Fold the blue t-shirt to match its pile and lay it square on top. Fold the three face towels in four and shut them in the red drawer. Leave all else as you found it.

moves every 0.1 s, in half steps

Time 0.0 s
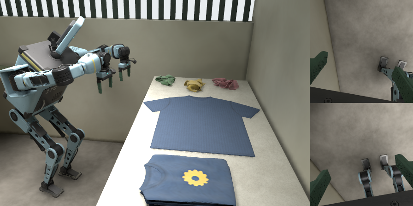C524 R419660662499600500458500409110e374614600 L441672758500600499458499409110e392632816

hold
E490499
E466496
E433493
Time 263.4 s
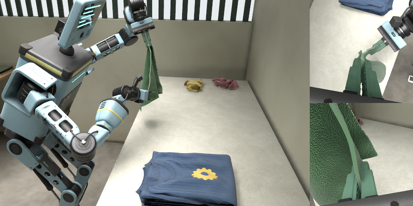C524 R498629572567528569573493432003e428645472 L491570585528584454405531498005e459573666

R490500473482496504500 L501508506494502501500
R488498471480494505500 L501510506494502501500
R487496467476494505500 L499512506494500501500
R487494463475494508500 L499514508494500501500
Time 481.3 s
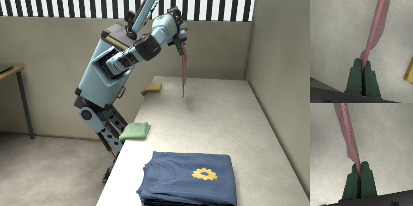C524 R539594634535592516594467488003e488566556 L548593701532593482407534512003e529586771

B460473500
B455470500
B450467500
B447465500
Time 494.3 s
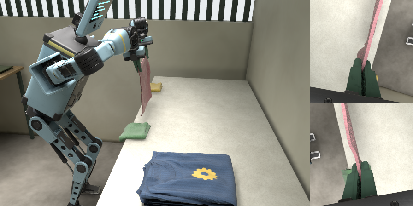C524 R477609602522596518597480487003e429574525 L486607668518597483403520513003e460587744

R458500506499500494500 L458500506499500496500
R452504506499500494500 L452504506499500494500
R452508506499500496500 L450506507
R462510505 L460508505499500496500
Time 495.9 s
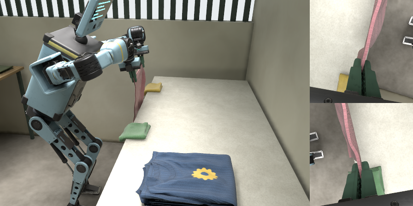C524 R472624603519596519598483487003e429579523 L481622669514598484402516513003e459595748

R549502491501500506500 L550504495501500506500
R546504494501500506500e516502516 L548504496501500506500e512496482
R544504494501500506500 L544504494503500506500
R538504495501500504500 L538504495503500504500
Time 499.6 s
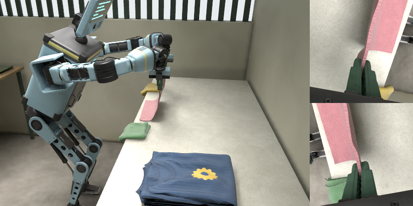C524 R506635598503598521599500487003e444588539 L515633664498599486401500513003e468599728

R518524498 L518524498e501502494
R516524498 L516524498
R514526498 L514526498
R516526498 L516526498
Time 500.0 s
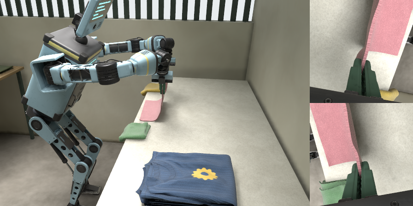C524 R510640598503598521599500488003e445591541 L518638664498599486401500513003e469601726

R516530498 L516530498
R514532498e505508509 L512532498
R512532498e505510507 L510532499
R508532499e505514505 L508532499
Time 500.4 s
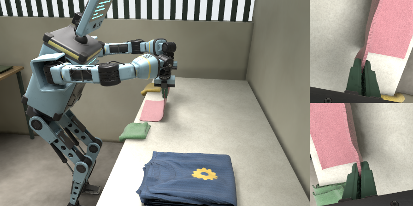C524 R513646597503598521599500487003e447594543 L521644663498599486401500513003e469603724

R506536497 L506538499500500500500
R506530497498500488500 L506532497498500488500
R500538498495500478500 L500536498497500478500
R494534499494500473500 L492532501496502472500
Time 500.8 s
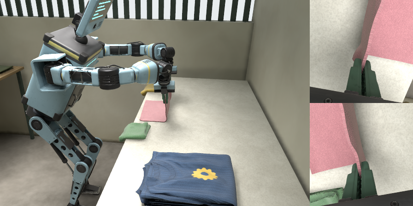C524 R514655597511598519599492488003e446597540 L523653663506599486401508513003e468608728

R488532502496500468500 L488530502496502468500
R486530502497500466500 L484532500494500469500
R482530500496500468500e475502461 L480530501494500469500
R480528501496500468500e477502467 L478528501494502467500
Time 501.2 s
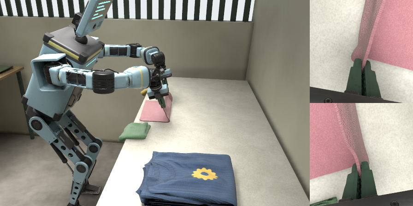C524 R511662597533593516594468488003e441599532 L519660663529594483406531512003e464613738

R478526503495500466500e478508469 L476526501494502467500
R472524504495500466500e480516472 L470524502496500468500
R470522504496500468500e483520476 L466522503496500468500
R466524503496500470500 L462522503494502469500
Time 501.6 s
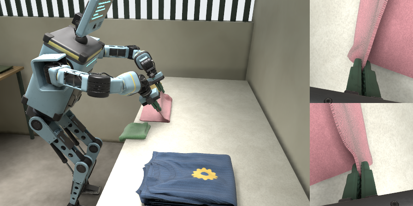C524 R506667598553584514585448489003e436602526 L514665664549585480415551511003e459618747

R466518505496500470500 L464518503494502469500e476522529
R468518504496500470500 L464516503496500472500
R470516504496500472500 L466516503497500474500
R472516502497500474500 L468516502495500474500
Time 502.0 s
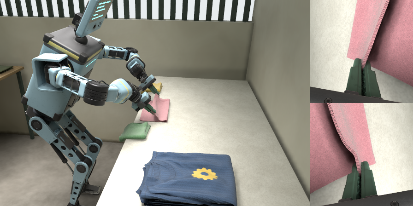C524 R498671599571569512570430491003e433610523 L505670665567570477430570510003e454624752

R474516503497500476500 L470516504495500476500
R474514503497500480500 L474512503497500480500
R476512503498500482500 L476512503498500482500
R480510503498500482500 L476510503498500482500
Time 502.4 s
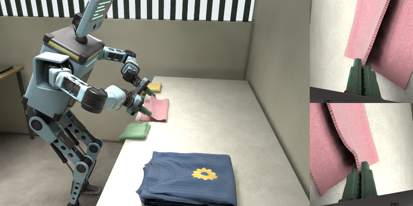C524 R493674599580559511560421492003e431617522 L500672665576560476440580508003e450630754

R482510502498500482500 L478508503498500482500
R482508502498500484500e499518504 L482508502498500484500
R484506502498500486500e499516504 L482506502498500486500
R484506502498500486500 L482504502498500486500
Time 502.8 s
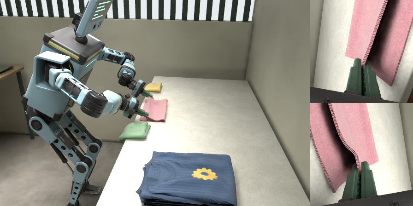C524 R489676600586549510550414493003e431622522 L495675666583550475450586507003e447635755

R484504502498500486500 L484504502498500486500
R490502501 L490504501
hold
hold
hold
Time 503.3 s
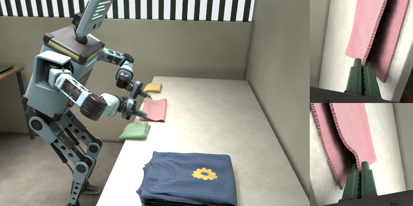C524 R486676600590543510544410494003e430625523 L493675666586544475456590506003e445637755

hold
hold
R502500500
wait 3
R494500503 L494498501
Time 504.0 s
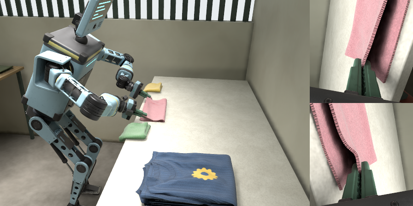C524 R486676600590543510544410494003e430625523 L493675666586544475456590506003e445637755

R490500503 L488498502
R488500504 L484500504
R490500501500500498500 L486500504
R494500501 L492500503
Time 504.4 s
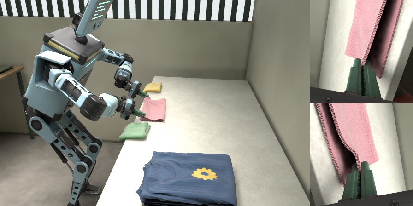C524 R484676601590543510543410494003e430626523 L490675667586544475456590506003e444638756

R498500500
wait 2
R498496500500500500517 L498498498498500498517
R498494500 L498494498498500500500
R498492500 L498492500
